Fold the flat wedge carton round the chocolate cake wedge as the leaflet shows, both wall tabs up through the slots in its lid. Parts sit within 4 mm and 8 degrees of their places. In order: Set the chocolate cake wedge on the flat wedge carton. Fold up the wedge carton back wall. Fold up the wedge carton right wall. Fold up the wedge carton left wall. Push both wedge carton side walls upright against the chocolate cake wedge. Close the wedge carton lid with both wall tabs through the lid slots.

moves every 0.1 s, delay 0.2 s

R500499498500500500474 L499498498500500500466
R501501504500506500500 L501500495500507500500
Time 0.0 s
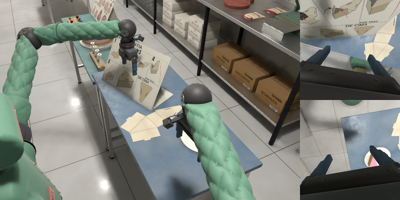C540 R532680398500600500450500587110e541644274 L472692537500600500550500413110e347656550

R503504513500517500500 L505502490500518499500
R506508522500527500500e505493524 L509505485501528499500
R509511529500535500500e505490530 L511507481501537498500
R510513535500539499500e505489537 L513509476500542498500
R511514539501540499500e505491542 L515510473500543498500
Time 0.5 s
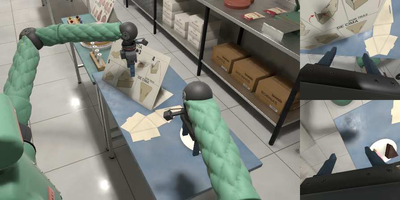C540 R534683406500600499479500598084e542642279 L475694533501600500519500402076e349657551

R512515542501540500500e505493545 L516510471500543498500
R513516543501540500500e505493548 L516510471499542498500e525501500
R513516545501541499500e503494550 L517511470499543499500e527500501
R513516545501541499500e502495551 L516511470499544499500e529502500
R512516543501540499500e500497550 L516511470498543499500e529504500
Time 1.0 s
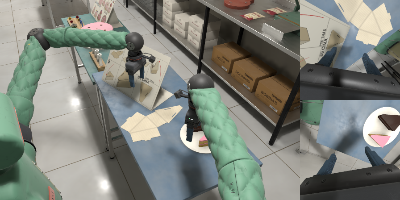C540 R541692429500600499554501584084e543635300 L483701518504600497441500419076e358657551

R512516543501540499500e499499551 L516511471498543499500e531505500
R512516544501541500500e498501553 L517513472498543499500e533506499
R513516545501541500500e496502554 L518514473498543499500e535507499
R513517543500540499500 L518514475498543499500e535508498
R512518542500540499500 L518516477498543500500e537509497
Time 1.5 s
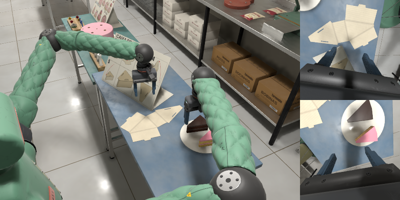C540 R548702454499600499597501522084e542632326 L493709503500600492401499489076e372658551

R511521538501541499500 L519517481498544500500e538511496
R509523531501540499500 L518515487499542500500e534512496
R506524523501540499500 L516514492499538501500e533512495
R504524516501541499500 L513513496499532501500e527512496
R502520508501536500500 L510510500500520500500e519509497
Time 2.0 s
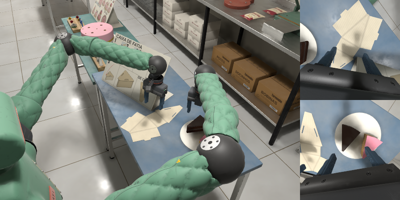C540 R555716476500600499581500441084e537633353 L504719494491599492429500570076e393663549

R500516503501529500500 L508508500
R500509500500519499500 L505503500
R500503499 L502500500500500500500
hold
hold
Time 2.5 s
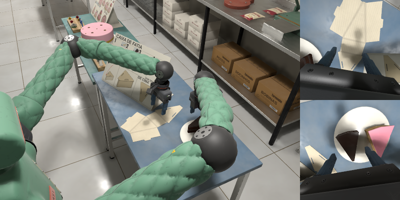C540 R555724479500600499547499412084e536633358 L508723494490599493442500582076e397665548

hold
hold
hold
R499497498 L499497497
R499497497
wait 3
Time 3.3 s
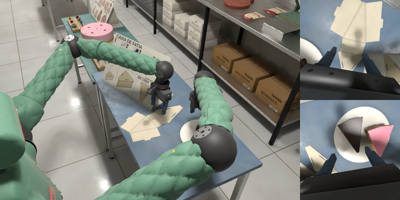C540 R555723479500600499547499412084e535633358 L508723494490599493442500582076e398665548

R508501501501499500516 L497504499
R517504503501498500500 L495510500
R525507504500498500500 L494515500
R529508505500497500500 L493518500
R526508504501497500500 L492519501e499510502
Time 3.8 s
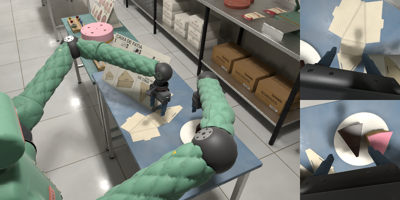C540 R560725480500600500549500413100e536635358 L507726494490599493442500582076e397666549

R520507503501498500500 L492519500500500499500e498509502
R511509501 L493519499
R502513499500499500500 L495519500
R499519498 L497517500
R500521499 L499514499
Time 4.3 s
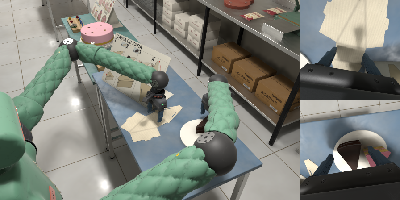C540 R571732482499600500552501415100e539644362 L503739495490599493442500582076e393672551

R500515499 L499510498
R499509499 L499505498
R499504498 L499502499
hold
hold
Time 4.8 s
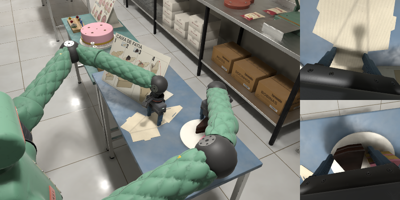C540 R571740482499600500553501415100e540648363 L503743495491599493442500582076e393674551

R500498499500500500462
hold
hold
hold
hold
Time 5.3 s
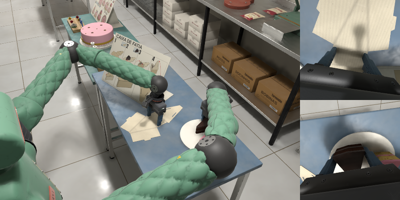C540 R571740482499600500553501415066e540648363 L503743495491599493442500582076e393675551

hold
R499498499500500499495
hold
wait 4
R500494499 L499502494500497500500
R499490500 L499502489500493500500
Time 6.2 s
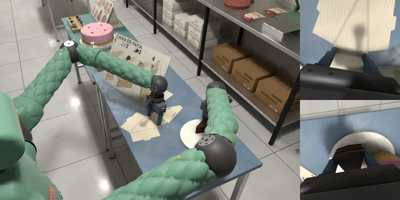C540 R571740482500600500553500415065e540648364 L503743495490599493442500582076e393675551

R499488500 L500502481500487500500e511500497
R499488500e497503509 L500502474499483500500e513499496
R499487500e497502509 L500502471499481500500
R498486500e498503509 L500502471499481500500
R499486500e498504508 L501502471499481500500
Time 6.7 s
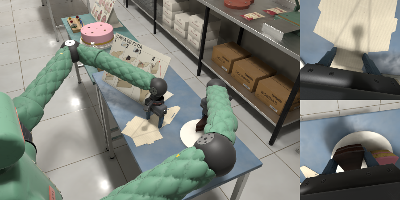C540 R571735483500600500553500415065e539645364 L503743487492599492427500568076e397672550

R498486500e498504508 L500502472499481500500
R497485500e498503508 L501502471499480500500
R496485499e498502506 L501502471499481500500
R493485496e499501504 L501502471499481500500
R491486494e499500501 L501502471499480500500
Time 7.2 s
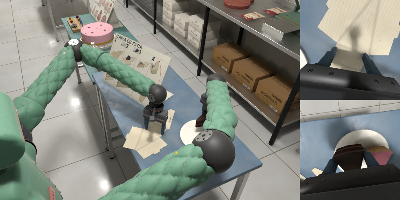C540 R570729484500600500553500415065e538642363 L504743475496599490409500540076e401671548

R488489492e500499499 L501502472499481500500
R485492489500500501500e501499497 L500502472499481500500
R484495487e501498495 L501502473499481500500
R483496485 L501502473499481500500
R481497484 L501502472500481500500
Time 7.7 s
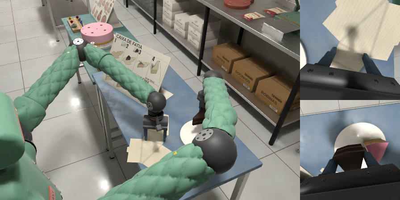C540 R564723480500600500552500415065e537636358 L504743459500599489400500502076e410667545

R479498483 L501502473500481500500
R478497481500499500500 L501502478499481499500
R478497478500497500500 L501502485499482499500
R479499475500489500500 L501502492500485500500e507500497
R481499470500481501500 L501501496500489500500e504499498
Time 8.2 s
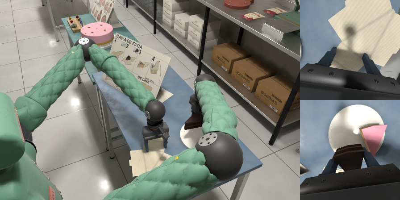C540 R553723471500600500554500416065e537630348 L505743447504599489406500467076e417665541

R483500465500477501500 L500497498500494499500
R485500462500475501500e509505470 L499493500499498499500
R485500459499473500500 L496488508498500499500
R482500457499471500500 L491486518497501498500
R475503459500469500500 L486489528496501498500
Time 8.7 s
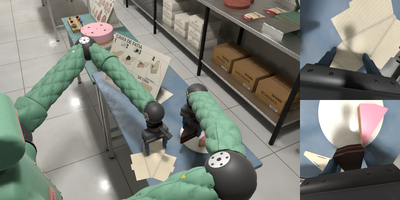C540 R544724455499600501578501438065e540630334 L505742446505599489411500454076e417663541

R467507463500468501500 L483493534496502498500
R459512471499466501500e506512484 L484495535495502497500e458513516
R454515480499466500500e505511496 L486496532495502497500
R456517488500469500500e506513505 L487496527496501498500
R463519494500473501500e507515512 L490497520497501499500
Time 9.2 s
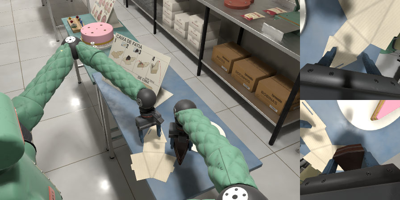C540 R526728434500600500600500501065e543633315 L498737463510598481410500457076e391669551

R475519502500479501500 L495497510
R485517507500485500500
R491513507500492500500
R495508505
R498502502
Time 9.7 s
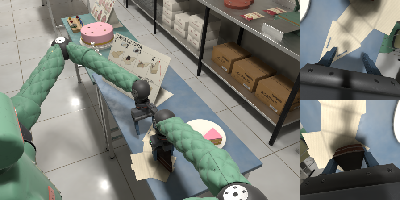C540 R512738434500600500592500539065e545638320 L494737470511597477409500458076e384671553

hold
hold
hold
R498498499500504500500 L503499500500504500500
R495497499500509500500 L506499501500509500500
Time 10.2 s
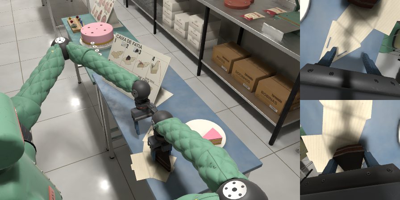C540 R510740436500600500591500541065e546639323 L494737470511597477409500458076e384671553

R492496499500512500500 L509499502500512500500
R489496499500514500500e497495509 L511499503500514500500
R488497500500515500500e496494511 L513499503500516500500
R488498500500515500500 L513499503500516500500
R489499499500515500500 L511499503500515500500
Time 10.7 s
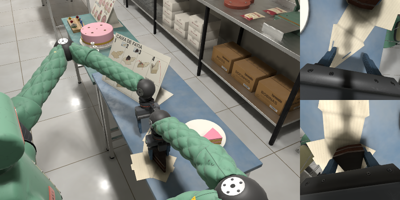C540 R507740436500600500597500525065e545637325 L498737472507597475403500474076e388672552

R491500499500515500500 L509499502500515500500
R493500499500513500500 L507499501500513500500e514502497
R495499499500510500500 L504499500500510500500
R497498499500506500500 L502498499500506500500
hold
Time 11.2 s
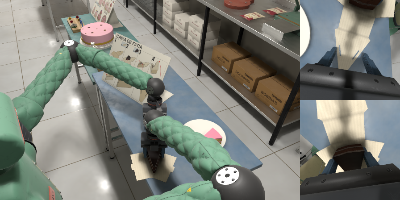C540 R502740436499600499600501496065e542633328 L504737474499596474400500504076e396673550

hold
R501500498
R501501498
R500501499501501500500
R500500499501501500514
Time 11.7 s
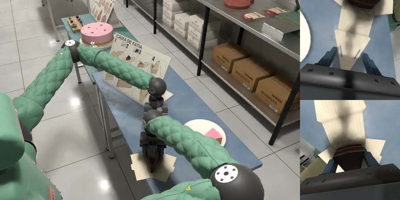C540 R502740436499600499600501492065e543633328 L504737474498596474400500508076e396673550

hold
R499499499
hold
R499499498
R499498493
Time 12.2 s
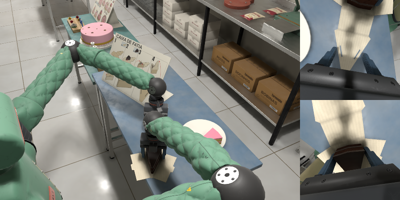C540 R502741436499600500600501491079e543633328 L504737474498596474400500508076e396673550

R499498487
R498498479e501500487 L499499492
R497498473 L499500485
R497498467 L498502477
R497498463500500500460 L497504472
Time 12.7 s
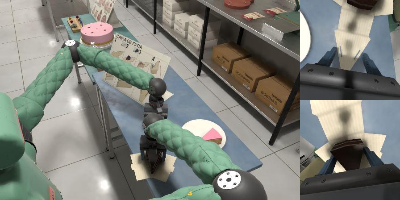C540 R501741429499600500600501491079e543632321 L504737472498596474400500508076e398673550

R497498462500500500460 L497504467501500499500
R496498467499500500460e499502474 L497504467e521499494
R489499479499500500460e499500490 L498506473e518500494
R480500491500499500461e500500504 L498507482
R471502495e501499513 L498507490
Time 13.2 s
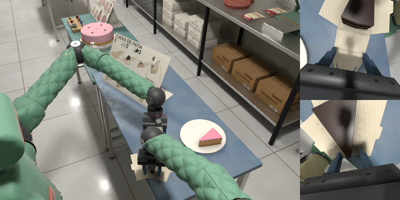C540 R499740411499600500600501491039e542631306 L503740456498597475400500508076e406672547

R467502494499500501500e501499516 L499506496
R469502494e501500516
R475502495500500501500e501501513 L499502499
R481501496
R487500497
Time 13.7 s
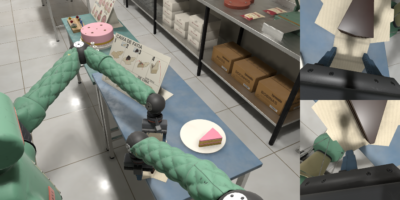C540 R486742409499600499600501492000e541629311 L503743453498597475400500507076e408673547

R493503498500499501500
R500505499
R505503500
R506500500
R505499499
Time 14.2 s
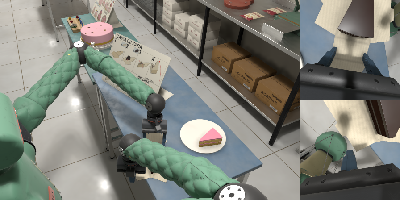C540 R480744408498600500600502493000e542630315 L503743453498597475400500507076e408673547

R506498498 L499502498500499500500
R508496497500497499500 L499502498500496500500
R511494495500494499500 L500502498500493500500
R517494494501491500500 L500502498500490500500
R522495493501488500500e503509477 L500502498500488500500
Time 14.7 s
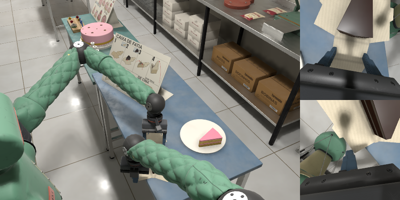C540 R484743407498600499600502496000e542631310 L503743453500597475400500503076e407673547

R525497492500485500500e502510479 L500502499500487500500
R527498494500484500500 L500502500500486500500
R527498496500485500500 L500502500500486500500
R526498497500486499500 L501502499500487499500e500499500
R521497498500488499500 L500502499500489499500
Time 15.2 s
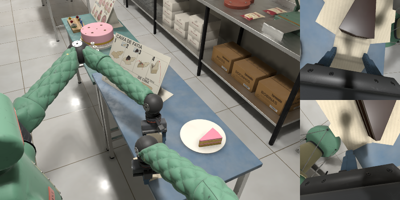C540 R496742404497600500598503519000e543635299 L503743453504597475401500483076e406672547

R516495500500491500500 L499502499499491500500
R511492501500494500500 L500502499499493500500
R508490502500497499500 L500502500500496499500
R506488503
R505487504500499500500 L499502500500499500500
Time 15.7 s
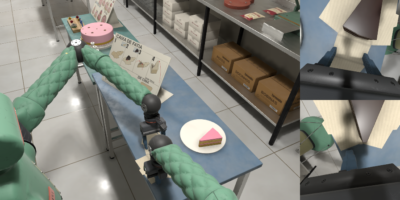C540 R507740404498600499592502538000e543638293 L504743453509597476406500465076e404671547

R505487505e499496504
R506487506500500500500
R508487508
R509488509
R510490509
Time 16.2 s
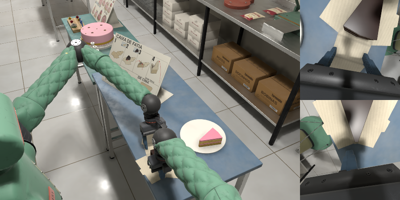C540 R511733407498600499592502539000e542635293 L504743453509597476407500464076e404671547

R511493509
R511495509
R510495509
R506493504
R505492500
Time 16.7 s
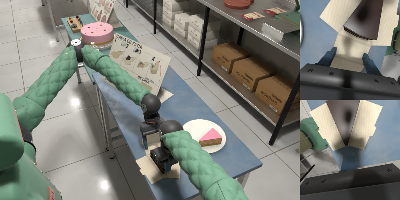C540 R516730412498600499592502539000e543635295 L504743453509597476407500464076e404671547

R510497500e501502502
R518504502500500499500e503505504
R526509504e506511505
R532511506501499498500e507514505
R534514506e508515507
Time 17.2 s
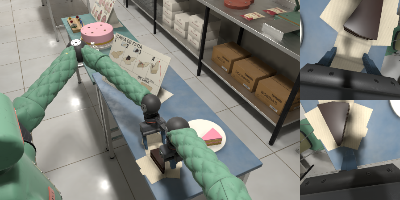C540 R524729414499600499592502539000e543636296 L504743453509597476407500464076e404671547

R532515506501499498500e508515508
R523516506501499498500e507513510
R515518505501499498500
R508514504
R504511502500499499500
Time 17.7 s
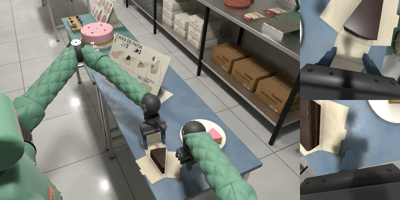C540 R540738417501600500591499541000e546642298 L504743453509597476407500464076e404671547

R501506501
hold
hold
hold
hold
R499498500
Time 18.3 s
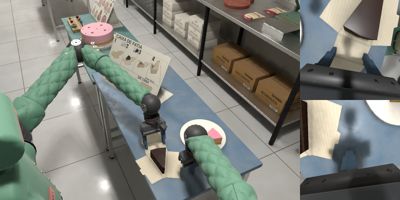C540 R542742418502600500591498542000e547644299 L504743453509597476407500464076e404671547

R499498501
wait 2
R499499499
hold
R497499497501502500500
R493499493501506499500
R488499488500508499500
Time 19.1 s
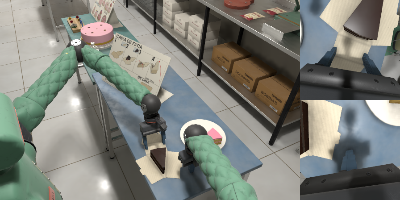C540 R542742418502600501591498541000e547644299 L504743453509597476407500464076e404671547

R484498485500509500500
R485499485500509500500e498497494
R488499487499509500500
R491500492499507500500
R494504497
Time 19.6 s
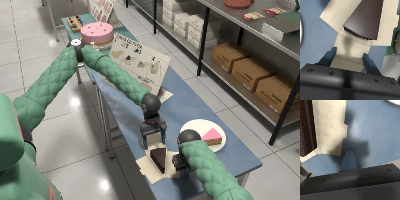C540 R535742412503600501596497527000e546642295 L504743453509597476407500464076e404671547

R495505499
R494502500
R492501499
R492501498
R493499498
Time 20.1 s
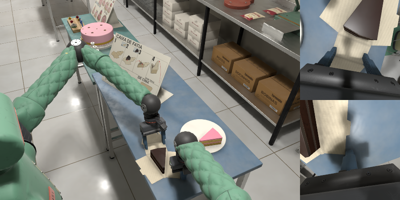C540 R532744411504600500597496522000e545641294 L504743453509597476407500464076e404671547

R494497499
R496494500
R497492500
R496490500
R495488501
